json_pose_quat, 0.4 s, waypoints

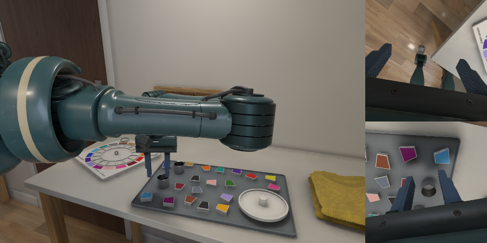R 256 -367 90, 0 1 -100, 4 100 1, 40. L 499 161 222, 0 0 -100, 0 -100 0, 110. Base. Camera -356 -425 450, 95 -2 -32, -3 -100 -2
{"right": {"position": [0.256, -0.367, 0.090], "rotation": [0.000, 0.020, 1.000, 0.005], "gripper": 0.040}, "left": {"position": [0.499, 0.161, 0.222], "rotation": [0.000, 1.000, 0.000, 0.000], "gripper": 0.110}, "base": [0.000, 0.000, 0.000]}

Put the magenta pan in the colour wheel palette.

{"right": {"position": [0.223, -0.391, 0.056], "rotation": [0.001, 0.026, 1.000, 0.005]}}
